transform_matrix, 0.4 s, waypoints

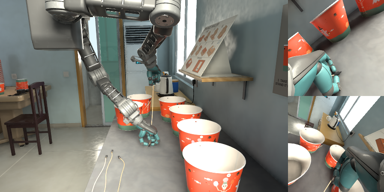R 444 79 268, 1 1 -100, 66 75 1, 0, tips 18 39 105, 19 55 107, 7 45 63, -10 43 56. L 364 -97 -5, 1 0 -100, -95 32 -1, 5, tips 18 -32 106, 18 -61 107, 6 -44 74, -10 -40 66. Base. Camera 101 -957 453, 26 94 -21, 96 -27 -2
right matrix: -0.750 0.662 0.006 0.444 0.662 0.750 0.008 0.079 0.001 0.010 -1.000 0.268; gripper: 0.000; thumb: 0.018 0.039 0.105; index: 0.019 0.055 0.107; middle: 0.007 0.045 0.063; ring: -0.010 0.043 0.056
left matrix: -0.324 -0.946 0.005 0.364 -0.946 0.324 -0.002 -0.097 0.000 -0.006 -1.000 -0.005; gripper: 0.005; thumb: 0.018 -0.032 0.106; index: 0.018 -0.061 0.107; middle: 0.006 -0.044 0.074; ring: -0.010 -0.040 0.066
base: 0.000 0.000 0.000

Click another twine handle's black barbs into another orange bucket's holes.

right thumb: 0.020 0.055 0.096; index: 0.024 0.036 0.091; ring: -0.010 0.044 0.056
left matrix: -0.324 -0.946 0.004 0.364 -0.946 0.324 0.001 -0.096 -0.002 -0.003 -1.000 -0.007; gripper: 0.000; thumb: 0.018 -0.038 0.107; index: 0.019 -0.054 0.108
base: 0.000 0.000 0.001
